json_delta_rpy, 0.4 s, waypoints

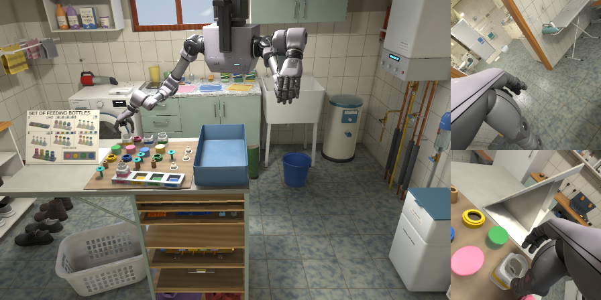R 403 -530 110, -1 0 -100, 49 -87 0, 56, tips 15 11 124, 24 82 126, 5 82 125, -11 40 66, -27 38 59. L 593 425 471, 0 0 -100, -100 0 0, 96, tips 15 12 123, 26 -105 124, 5 -106 125, -16 -106 122, -40 -102 103. Base. Camera 1752 629 851, -82 -33 -47, -35 94 -3

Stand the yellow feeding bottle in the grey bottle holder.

{"right": {"position": {"x": 1.2, "y": 0.1, "z": -18.4}, "rotation": {"roll": -0.2, "pitch": -0.2, "yaw": 0.0}, "thumb": {"thumb_x": 0.0, "thumb_y": 1.0, "thumb_z": 0.0}, "index": {"index_x": -0.4, "index_y": 0.2, "index_z": 0.0}, "middle": {"middle_x": 0.0, "middle_y": -0.9, "middle_z": 0.0}, "ring": {"ring_x": -0.2, "ring_y": -0.1, "ring_z": -0.3}, "little": {"little_x": 0.0, "little_y": 0.0, "little_z": 0.1}}, "left": {"position": {"x": -0.1, "y": -0.1, "z": -0.1}, "rotation": {"roll": -0.1, "pitch": 0.0, "yaw": 0.0}}, "base": {"forward": 0.1, "left": 0.0, "turn_left": 0.0}}
